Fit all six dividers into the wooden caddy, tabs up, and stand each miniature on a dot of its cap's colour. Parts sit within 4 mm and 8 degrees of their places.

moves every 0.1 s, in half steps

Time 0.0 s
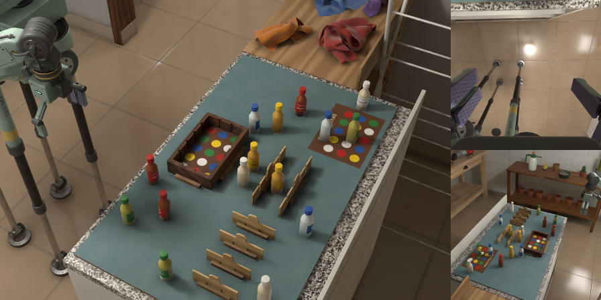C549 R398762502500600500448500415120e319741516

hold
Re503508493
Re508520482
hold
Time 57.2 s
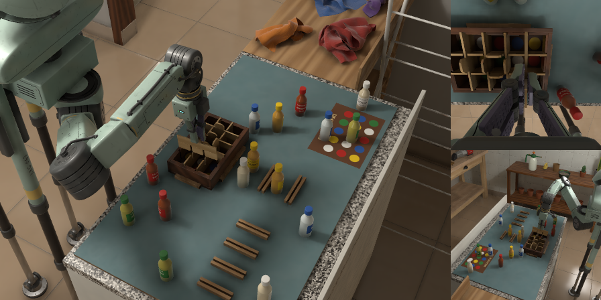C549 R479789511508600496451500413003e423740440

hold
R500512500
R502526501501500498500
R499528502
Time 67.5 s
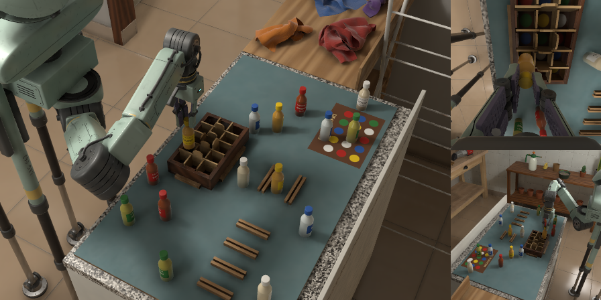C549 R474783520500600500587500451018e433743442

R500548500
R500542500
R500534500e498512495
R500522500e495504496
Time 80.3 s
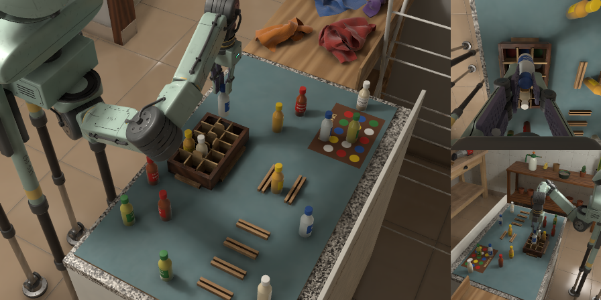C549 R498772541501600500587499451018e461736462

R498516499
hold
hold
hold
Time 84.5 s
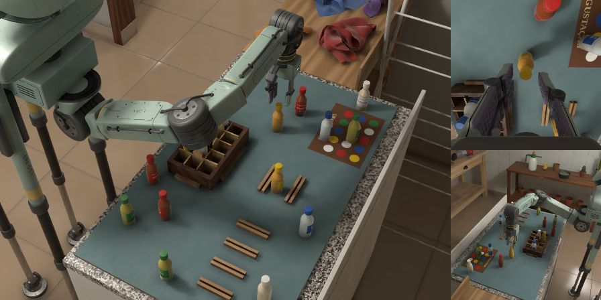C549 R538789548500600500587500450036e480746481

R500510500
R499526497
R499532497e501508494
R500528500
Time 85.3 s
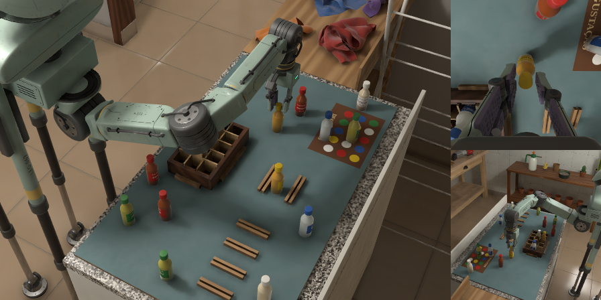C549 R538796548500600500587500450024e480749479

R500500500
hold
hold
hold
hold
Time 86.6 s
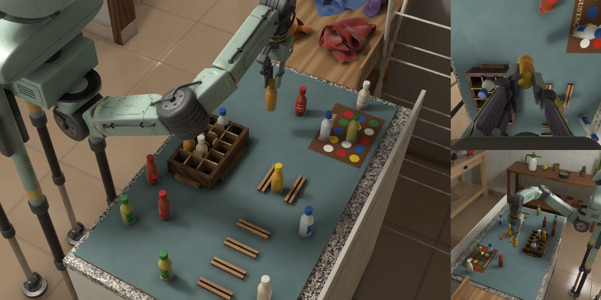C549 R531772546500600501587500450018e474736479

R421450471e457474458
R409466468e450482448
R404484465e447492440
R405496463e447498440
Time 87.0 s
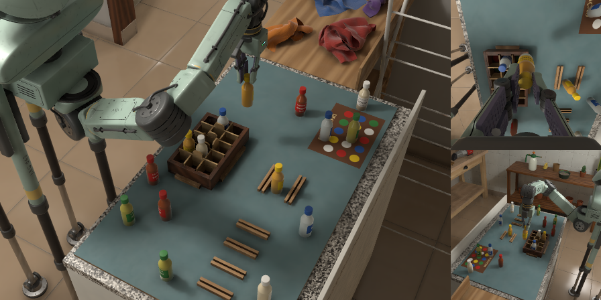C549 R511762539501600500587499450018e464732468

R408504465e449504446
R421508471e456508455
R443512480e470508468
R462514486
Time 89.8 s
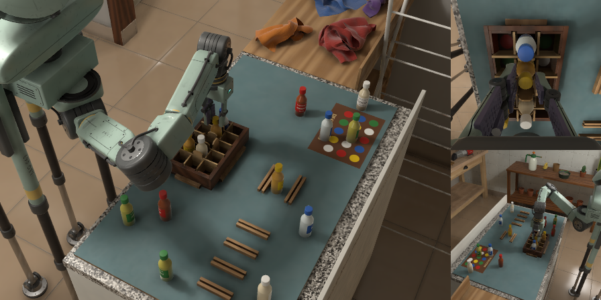C549 R492794532500600500587500450027e454747451

R500498500
R500480500
R501462498
R511454490
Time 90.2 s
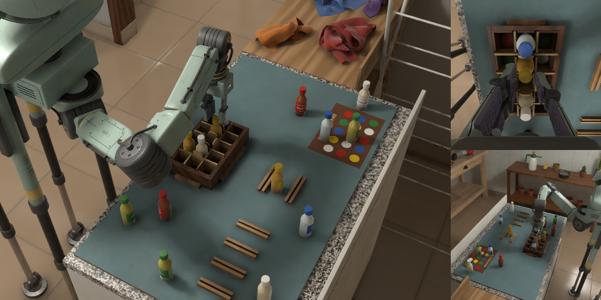C549 R492790532500600500587500450027e454745452

R526458474500500500509
R549474451e491502492
R568490433e490512487
R579498423e494516489
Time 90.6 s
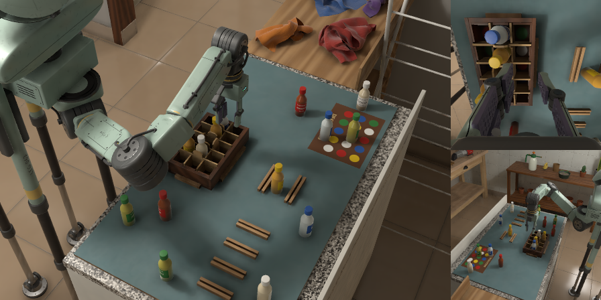C549 R502784523500600501587501451036e453746450

R580500421e499516493
R581502422e503514497
R581502424e508512501
R578502425e511506505
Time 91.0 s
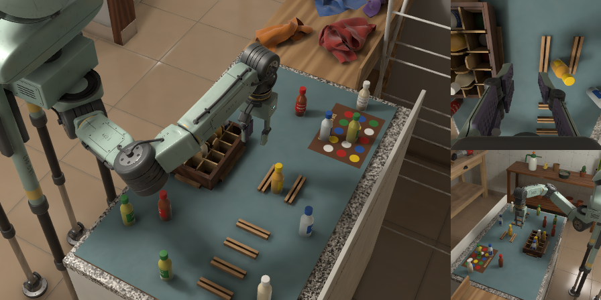C549 R521784504499600501587501451036e453749449

R575504426e505486509
R564514436e506482511
R552524450e508500506
R530528471e510510502
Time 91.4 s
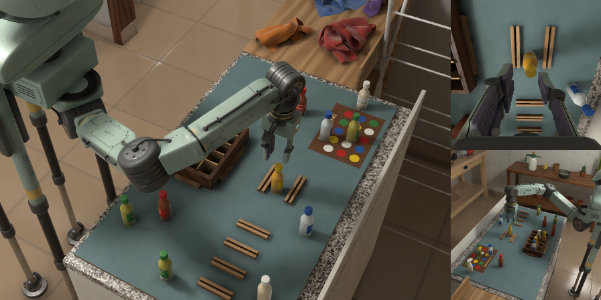C549 R532786492499600501587501450036e455748451

R513524490
R503512499
hold
hold
hold
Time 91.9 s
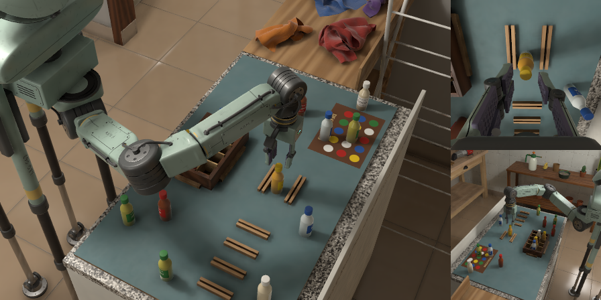C549 R533789491500600501587500451036e455749451

R500518500
R499532497
R499534497
R500522500500500500464
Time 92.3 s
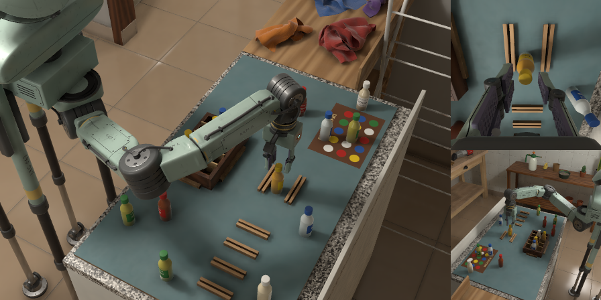C549 R533794491500600500587500450036e455752449

R499514502
R500506500
hold
hold
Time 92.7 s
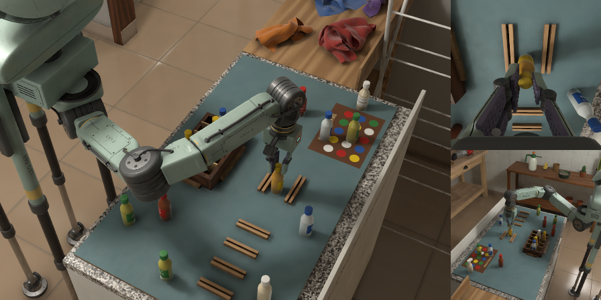C549 R533796491500600500587500450018e455753449

hold
R500482500
R497460501e501476509
R492434503e497462512
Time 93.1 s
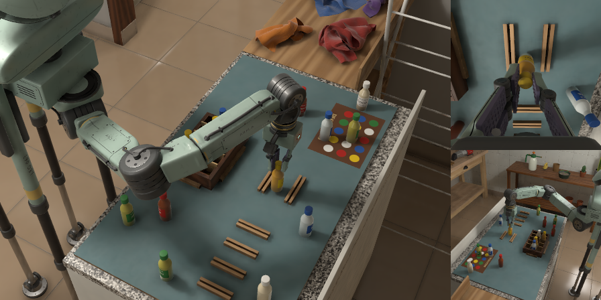C549 R533792491500600500587500450018e455751450

R483418504e493456512
R465414507e481458505
R445418511e468460497
R426434516e457466488
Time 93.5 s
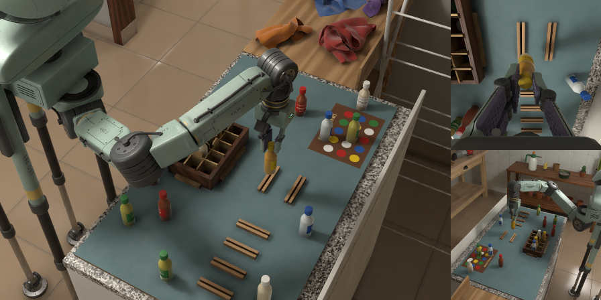C549 R526775492501600500587500450018e451742451

R414452518e450474481
R404472520e443484476
R397488521e439492474
R397502521e440502472
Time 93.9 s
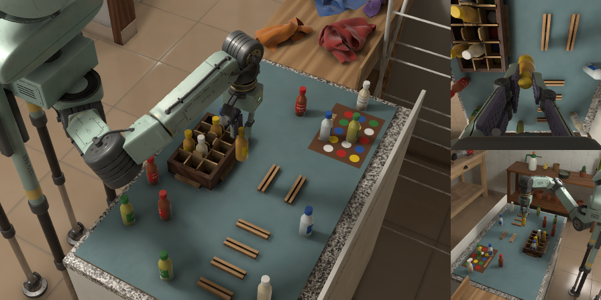C549 R506768497501600500587499450018e438738446

R403512519e444506474
R414532518e450514474
R434548513e462524477
R462548508e477524483
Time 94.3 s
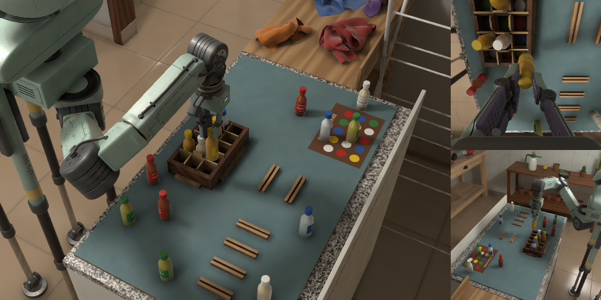C549 R489774501501600500587499450018e427741440

R483538504
R495526502
R497514501
hold
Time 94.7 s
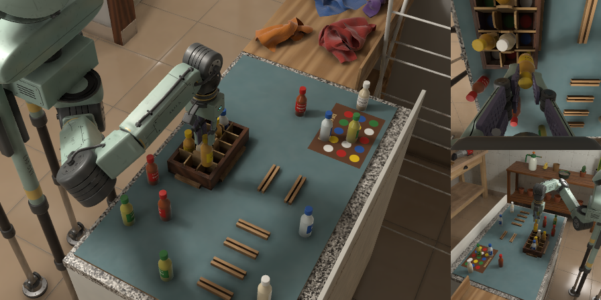C549 R486779501500600500587500450018e426744439

R500502500
hold
hold
R498514499
R499532497
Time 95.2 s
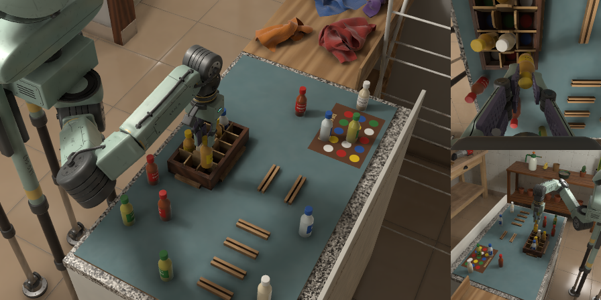C549 R486782501500600500587500450018e426745439

R499546497
R500548500e497518492
R500542500
R500532500
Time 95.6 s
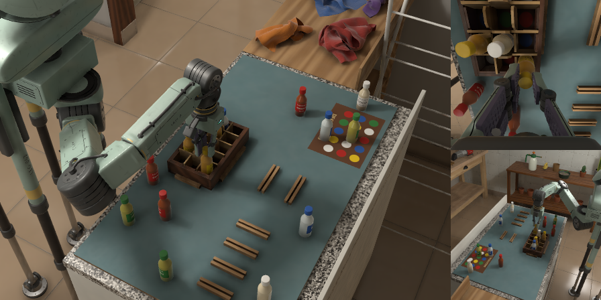C549 R486791501500600500587500450018e425749437

R500522500
R500514500
hold
hold
hold
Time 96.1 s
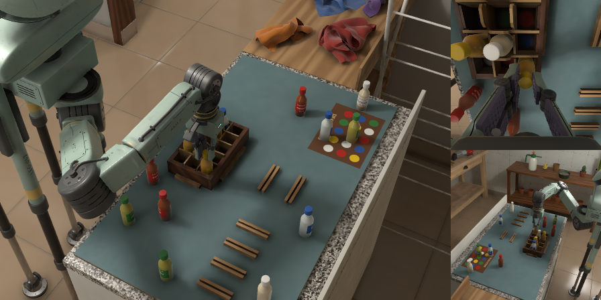C549 R486794501500600500587500450018e425751436

R500500500500500500510
R500500500500500500509
hold
hold
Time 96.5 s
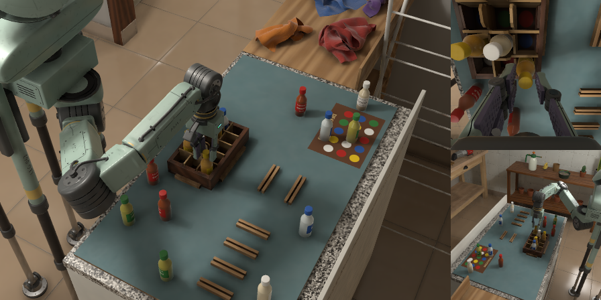C549 R486794501500600500587500450028e425751436

R500490500
R500474500
R497460497
R490456487e483480504
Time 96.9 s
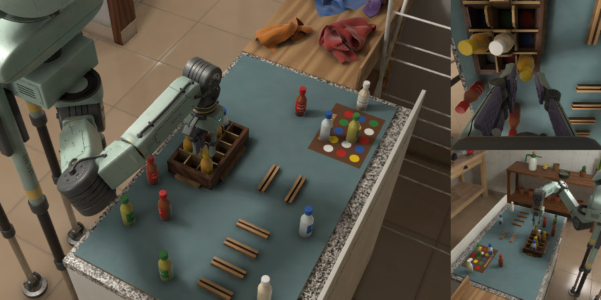C549 R486789501500600500587500450027e425749437

R475464467500500500509e456486496
R455480444e414484492
R439492428e394500487
R434498421e381504493
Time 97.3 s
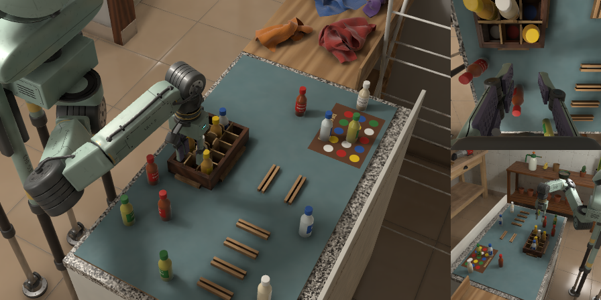C549 R475784488500600501587500450036e409747435

R435500422e384508500
R436502420499500502500e382502510
R443508430e397500517
R456520446e421504516
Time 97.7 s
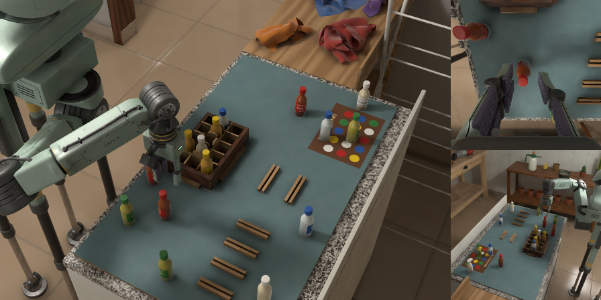C549 R462785473500600501587500450036e385748437

R471528466e444500515
R486526483e466490514
R495516496e485488509
Re496492505
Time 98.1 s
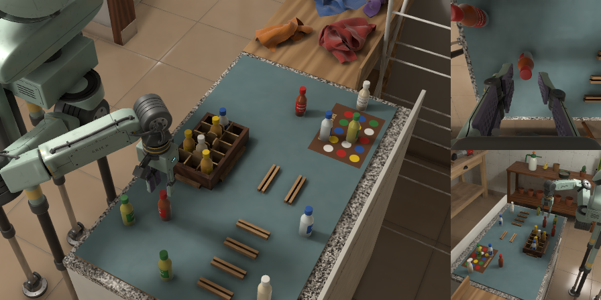C549 R459789470500600500587500450036e376747440

hold
hold
R500516500
R501532498
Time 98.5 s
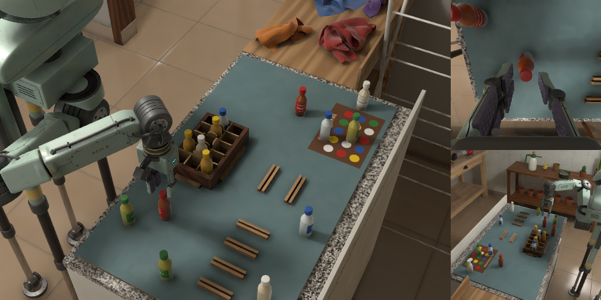C549 R459791470500600500587500450036e376748440

R501532498
R500522500500500500464
R500512500
R500506500
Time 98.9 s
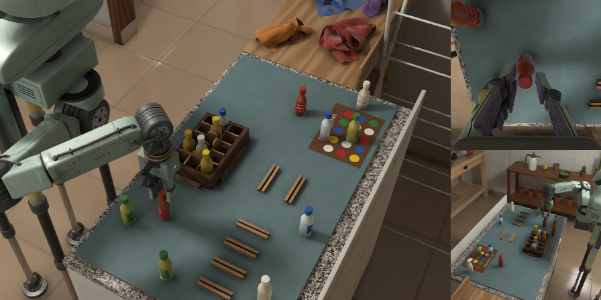C549 R460796469500600500587500450024e376751439

hold
hold
hold
R500480500e498486506
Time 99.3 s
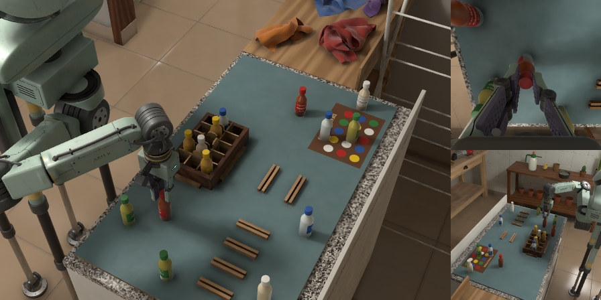C549 R460796469500600500587500450018e376751439

R500456500e501476507
R504432506e511464509
R511416516e524454510
R525410533e540442513
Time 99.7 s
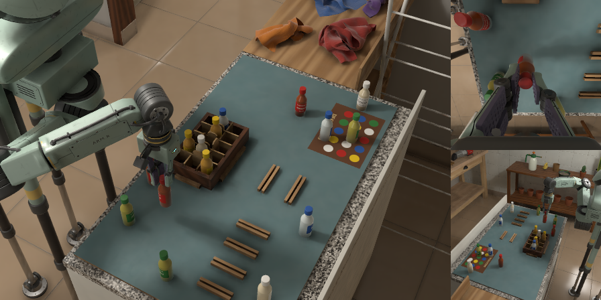C549 R461780472500600500587500450018e378744441

R536414548e560440513
R547430564e585460500
R554446573e595464502
R560464583e606470506
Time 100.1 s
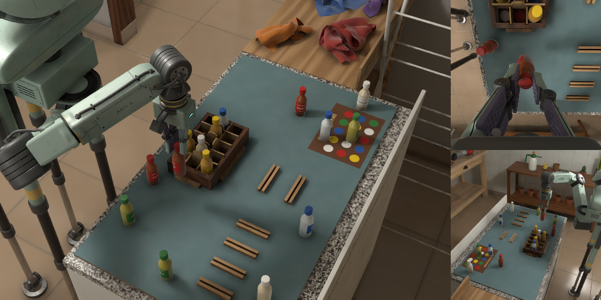C549 R470767483500600500587500451018e395733442

R562480588e614482508
R564494589e621498506
R566500589e627506513
R563502586e618506525
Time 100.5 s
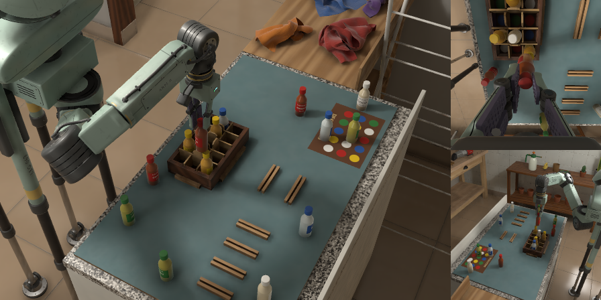C549 R485765504499600500587501451018e420731444

R561504585e613508531
R551518570e596518526
R538534553
R524542530
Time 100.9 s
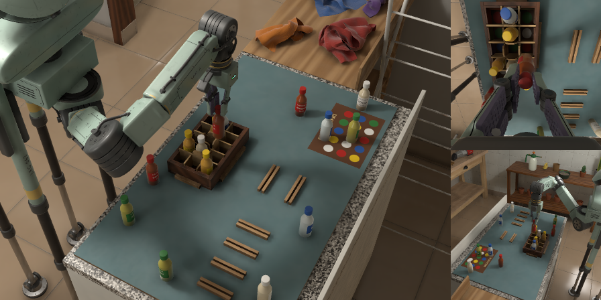C549 R495769518499600500587501451018e440733450

R512538514
R503528503
R500516500
hold
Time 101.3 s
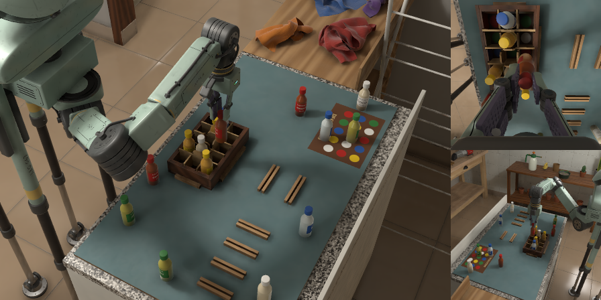C549 R496775519500600500587500450018e443736449

hold
hold
R500514500
R500532500
R500544500e499514491
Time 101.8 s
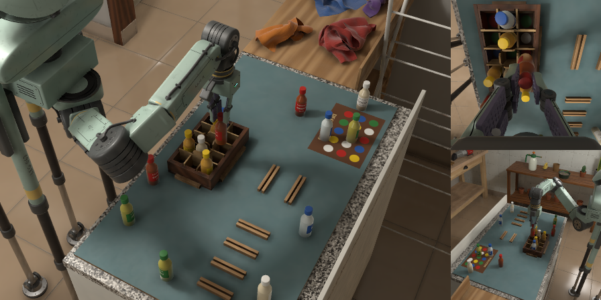C549 R496777519500600500587500450018e443737449

R501548498e498516490
R498550499e499518491
R500550500
R500542500
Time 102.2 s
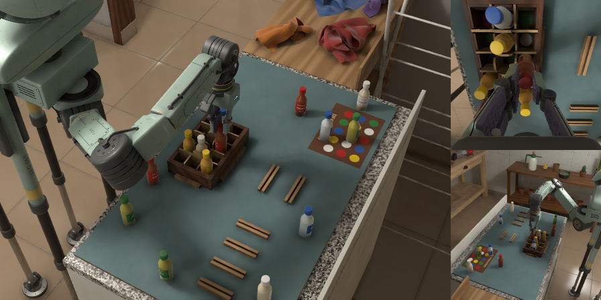C549 R496787518500600500587500451018e443741447

R500532500
R500520500
R500512500
hold
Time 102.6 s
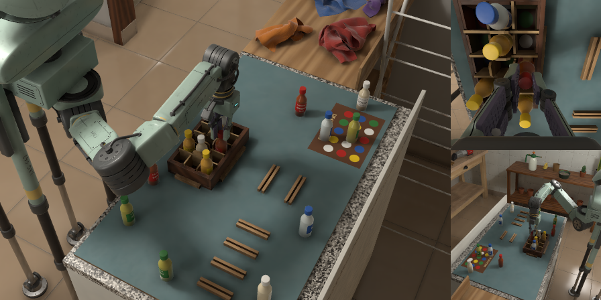C549 R496793518500600500587500450018e443744446

hold
hold
R500500500500500500510
R500500500500500500509
hold
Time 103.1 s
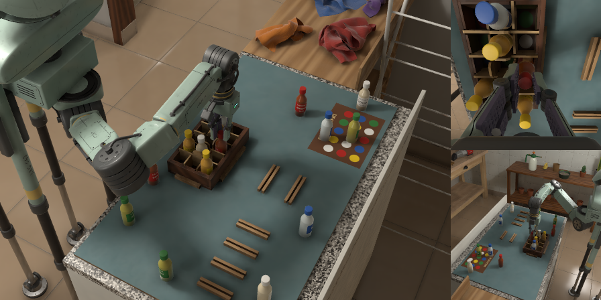C549 R496794518500600500587500450019e443744446

hold
hold
hold
R500490500
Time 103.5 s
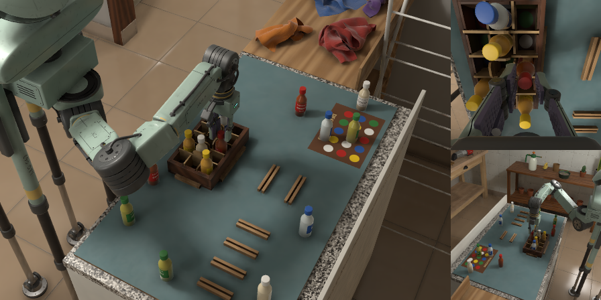C549 R496794518500600500587500450027e443744446

R500472500
R493458495e488480503
R483454484e474480495
R462464466500500500509e454494480
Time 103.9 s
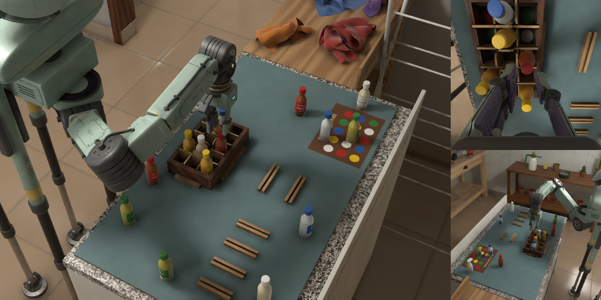C549 R494785516500600500587500450027e441741446

R440482446e428512465
R426496434e410526457
R420498429e401534457
R418500428e391532464
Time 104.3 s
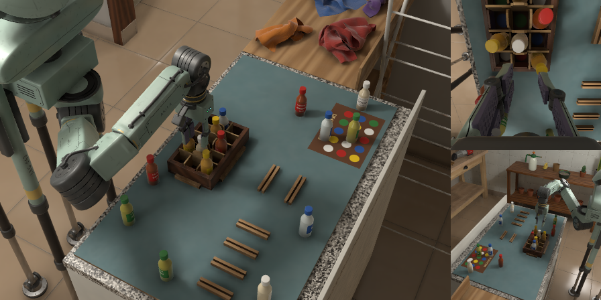C549 R480784504501600501587500451036e423745438

R418502428e372514478
R419500426e357500493
R417500425e351498508
R418500428e352500521
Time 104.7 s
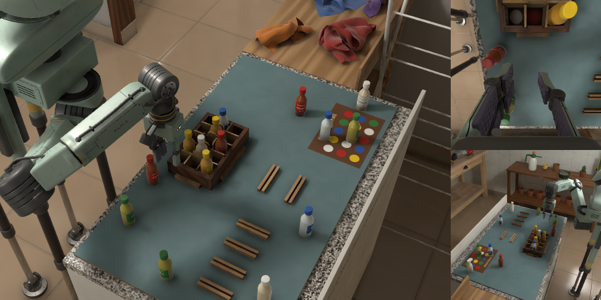C549 R460784487501600501587500450036e393748436

R418500428e355502534
R420500429e354496551
R420502429e366500560
R427508436e385500564
